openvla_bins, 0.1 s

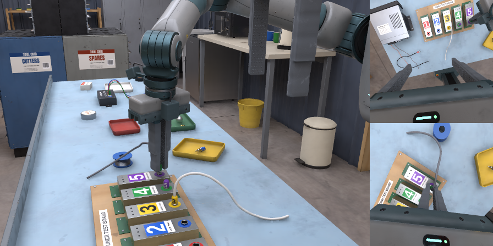R -58 92 802, -4 92 38, 76 -22 61, 10. L 127 -67 501, 0 94 33, -18 -32 93, 128. Camera 417, 0 -94 -33

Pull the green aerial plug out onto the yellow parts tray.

129 119 125 128 128 128 0 129 128 128 128 128 128 255
